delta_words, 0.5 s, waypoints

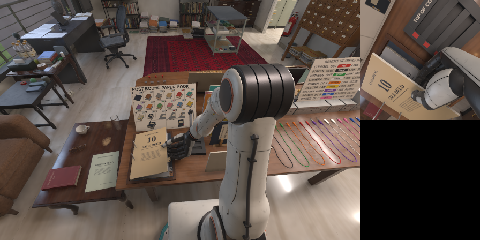R -78 732 467, -92 39 -4, 38 91 13, 11, tips 21 50 176, 29 83 178, 6 81 177, -18 79 173, -39 81 155. Base. Camera 802, 0 73 68, 100 0 0

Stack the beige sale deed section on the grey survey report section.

R left 7 down 14 near 2 tipaway 2 tipright 21 open 14t500496500i501509499m499510501r500510500l500510500 B500500500
